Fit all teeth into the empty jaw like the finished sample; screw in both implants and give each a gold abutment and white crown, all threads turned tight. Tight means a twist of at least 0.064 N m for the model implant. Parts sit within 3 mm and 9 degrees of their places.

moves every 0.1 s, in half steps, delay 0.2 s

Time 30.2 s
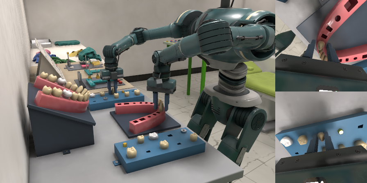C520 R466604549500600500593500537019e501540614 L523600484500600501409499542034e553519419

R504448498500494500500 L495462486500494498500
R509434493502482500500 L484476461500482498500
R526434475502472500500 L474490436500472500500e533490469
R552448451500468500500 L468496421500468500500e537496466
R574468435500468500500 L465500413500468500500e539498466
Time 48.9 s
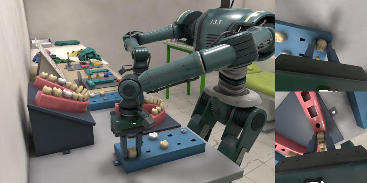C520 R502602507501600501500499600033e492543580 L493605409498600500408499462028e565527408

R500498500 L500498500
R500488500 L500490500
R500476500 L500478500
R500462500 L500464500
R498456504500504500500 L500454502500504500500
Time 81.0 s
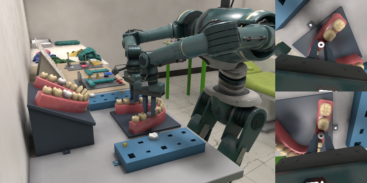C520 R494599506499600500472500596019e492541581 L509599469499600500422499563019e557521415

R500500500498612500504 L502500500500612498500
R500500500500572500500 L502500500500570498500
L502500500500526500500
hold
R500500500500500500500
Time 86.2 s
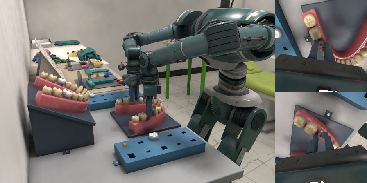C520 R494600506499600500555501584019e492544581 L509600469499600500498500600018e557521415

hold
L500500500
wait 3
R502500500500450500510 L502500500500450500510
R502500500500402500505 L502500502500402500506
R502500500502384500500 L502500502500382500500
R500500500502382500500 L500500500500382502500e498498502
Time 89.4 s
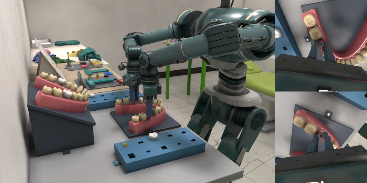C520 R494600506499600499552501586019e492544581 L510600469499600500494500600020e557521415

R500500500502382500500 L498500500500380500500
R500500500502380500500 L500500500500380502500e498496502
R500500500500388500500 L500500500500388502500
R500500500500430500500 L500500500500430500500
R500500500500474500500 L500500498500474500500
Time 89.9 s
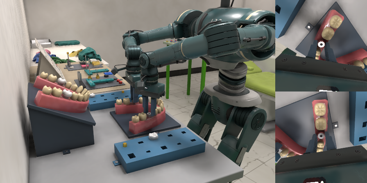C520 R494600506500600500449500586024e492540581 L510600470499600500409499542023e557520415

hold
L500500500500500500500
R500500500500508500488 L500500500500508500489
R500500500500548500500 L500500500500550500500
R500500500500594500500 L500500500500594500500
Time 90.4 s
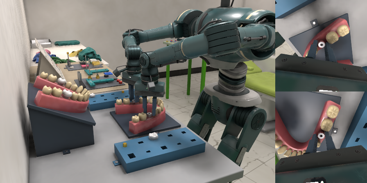C520 R494600506500600500433500574024e492540581 L510600469499600500403499522023e557521415

R500500500498616500500 L502500502500614498500e498500502
R500500500498620500500 L502500502500620498500
R500500500498618500500 L502500502500620498500
R500500500498610500504 L502500502500612498500
R500500500498570500500 L502500502500570498500
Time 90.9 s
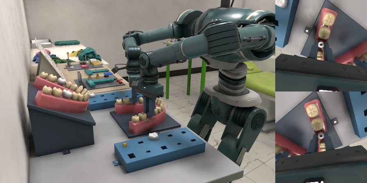C520 R494600506500600500516500599019e492543581 L509600469499600500456499590018e557521415

R500500500500528500500 L502500502500526498500e498494502
hold
L502500502500500500500
hold
hold
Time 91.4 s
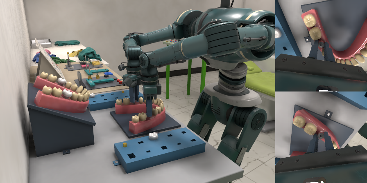C520 R494600506499600500555501583019e493545581 L509600469499600500498500600018e557521415

R500500500500450500510 L502500502500450500510
R500500500500400500505 L502500502500402500506
R500500500502382500500 L500500500500382500500
R500500500502380500500 L500500498500380502500e500494500
R500500500502380500500 L500500498500380502500
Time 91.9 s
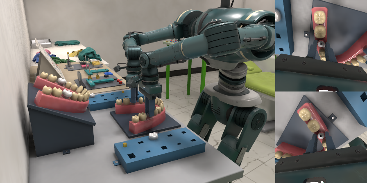C520 R494600506500600500502500600024e492543581 L510600470499600500445500583024e557521415

R500498502500388500500 L500500500500388502500
R502500502500430500500 L500500500500430500500
R500500500500474500500 L500500500500474500500
hold
L500500500
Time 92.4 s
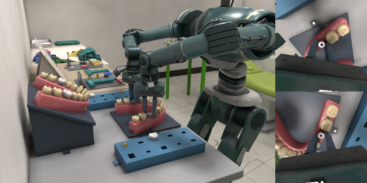C520 R494600506500600500432500573024e492540581 L510600469499600500402499522024e557521415

hold
hold
hold
L498500500
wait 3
R500500500500550500488 L500500500500548500488
R500500500500598500500 L500500500500598498500
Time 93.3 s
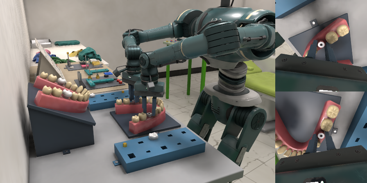C520 R494600506500600500432500573024e492540581 L509600469499600500402499522024e556521415

R500500498498616500500 L500500500500618498500e500498500
R500500500498620500500 L500500500500620500500
R500500500498620500500 L500500500500620500500
R500500500498612500500 L500500500500612498500
R500500500498570500500 L500500500500570498504
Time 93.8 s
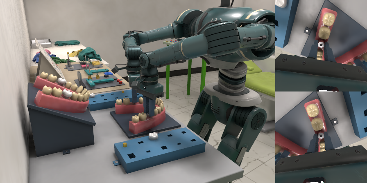C520 R494600506500600500516501599018e492543581 L509600469499600500457499590019e557521415

R500500500500526500500
R500500500500504500500 L500500502500504500500
hold
hold
hold
R500500500500450500510 L500500500500450500510e500490502
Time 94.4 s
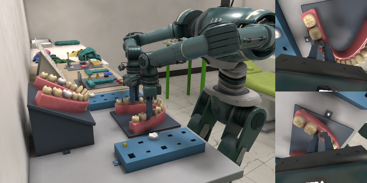C520 R494600506499600499555501584018e493544581 L509600469499600500498500600019e557522415

R500500500502402500506 L500500500500402502505
R500500500502382500500 L500498500500382502500
R500500500502380500500 L500498498500380500500
R500500500500382500500 L500502498500380500500
R500500500500388500500 L500502500500388500500
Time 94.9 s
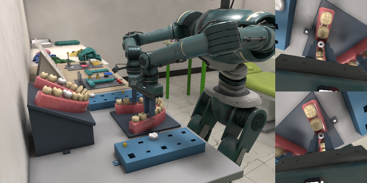C520 R494600506500600500480500598018e492543581 L510600469499600500427499569024e557521415

R500500502502428502500 L500500500500430500500
L500498500500474500500
R500500500500496500500
hold
hold
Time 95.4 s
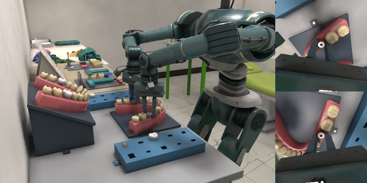C520 R494600506499600500432500573024e491541581 L510600469499600500402499521024e557521415

hold
R500500498500550500488 L500502500500550500488e498494502
R500500498498598500500 L500502500500598500500
R500500500498616500500 L500500500500618500500
R502502500498618498500 L500500500500620500500
R502502500498620498500 L500500500500620498500
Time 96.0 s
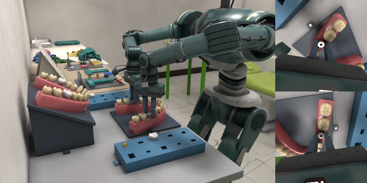C520 R494600506499600499471500596019e492542581 L509600469499600500422499562019e557521415

R502500500498612500500 L500500500500610498500e498498502
R500500500500572500500 L500500502500572500504
R500500500500526500500
L500500500500504500500
hold
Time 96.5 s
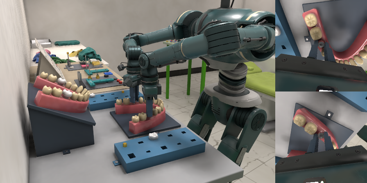C520 R494600506499600500555501584018e493545581 L509600469499600500497500600019e557521415

hold
hold
R500500500500450500510 L500500502500450500510
R500500502502402500506 L500500500500402500505
R500500502502384500500 L500500500500384502500
R500500500502380500500 L500500500500380502500e500494500
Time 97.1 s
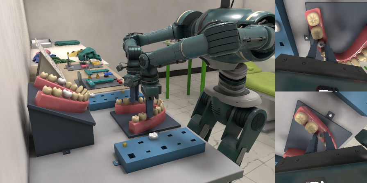C520 R494600506499600500523501597025e492544581 L510600470499600500464499593024e557521415

R500500500502380500500 L500500500500380500500
R500500500500388500500 L500500500500388500500
R500502500500430500500 L500500500500430500500
L500500500
R500498500500496500500 L500500500500496500500
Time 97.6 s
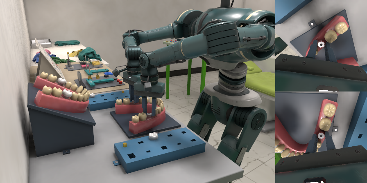C520 R494600506500600500434500575024e492541581 L509600469499600500403499524024e556521415

hold
hold
R500500500500550500488 L500500500500550500488
R500502500500598500500 L500500500500598500500
R500502498498618500500 L500500500500618500500e500500500
R500502498498620500500 L500500500500620498500
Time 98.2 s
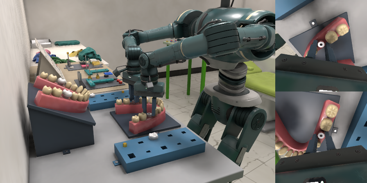C520 R494600506500600500452500588021e492541581 L509600469499600500411499545020e557521415

R500502500498620500500 L500500500500620498500
R500500500498612498500 L500500500500612498500
R500500500498570498504 L500500500500570500500
R500500500500526500500 L500500500500526500500
hold
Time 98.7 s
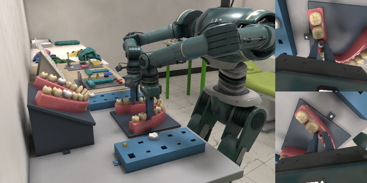C520 R494600506500600499551501586019e493545581 L510600469499600500493500600018e557522415

hold
hold
hold
R500500502500450500510 L500500502500450500510e498494502
R500500502500402500505 L500500500500402500506
R500500500502382500500 L500500500500382502500
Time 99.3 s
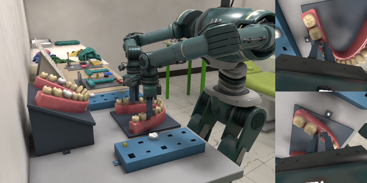C520 R494600506499600499543501590023e493544581 L510600469499600500484500599020e557521415

R500500498502380500500 L500500500500380502500e500496500
R500500500502380500500 L500500500500380502500
R500500502500390500500 L500500500500388500500
R500500500500430500500 L500500500500428500500
R500500498500474502500
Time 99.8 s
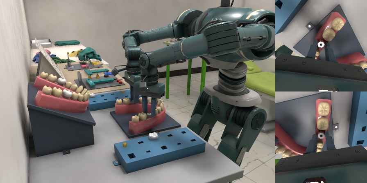C520 R494600506500600500441500581024e492541581 L510600469499600500406499533024e556521415

hold
R500500500500500500500 L500500500500500500500
hold
R500500500500508500488 L500500500500508500488
R500500500500550500500 L500500500500550500500
R500500500500594500500 L500500500500594500500e502494500
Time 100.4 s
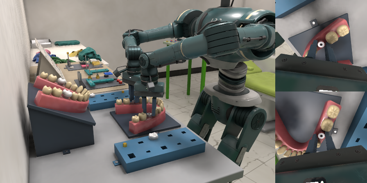C520 R494600506500600500433500574024e492540581 L509600469499600499402499522024e556521415

R500500500498616498500 L500500500500616498500
R500500500498618500500e502510504 L500500500500620498500
R500500500498620500500 L500500500500620498500
R500500500498612500500 L500500500500610500504
R500500500498570500500 L500500500500570500500
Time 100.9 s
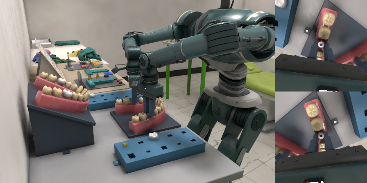C520 R494600506499600500515500599018e492544581 L509600469499600500457499590019e556521415

R500500500500526500500 L500500500500526500500
hold
hold
hold
hold
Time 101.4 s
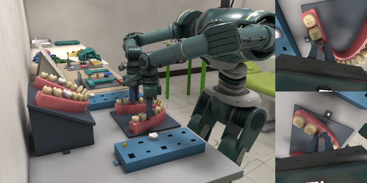C520 R494600506499600500555501583018e493545581 L509600469499600500497500600019e557521415

R500500500500450500510 L500500502500452500510
R500500500500402500506 L500500500500402500504
R500500500502382500500 L500500500500382500500e498496502
R500500500502380500500 L500500500500382502500
R500500500502380500500 L500500500500380502500
R500500502500388500500 L500500500500388500500
